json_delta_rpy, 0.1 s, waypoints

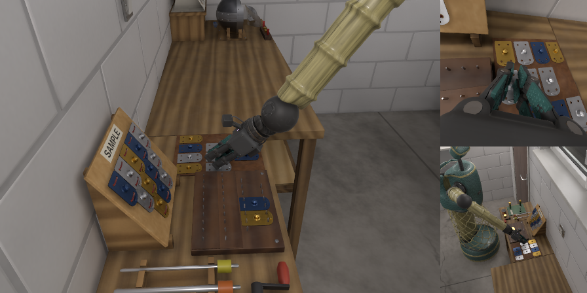R 846 -294 38, 68 19 -71, 27 -96 0, 12. Base. Camera 405 281 571, 49 -66 -57, -81 -58 -2

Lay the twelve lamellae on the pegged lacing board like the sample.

{"arm": {"position": {"x": 0.0, "y": 0.0, "z": 10.0}, "rotation": {"roll": 0.0, "pitch": -0.1, "yaw": -0.5}, "grip": 0.00}}
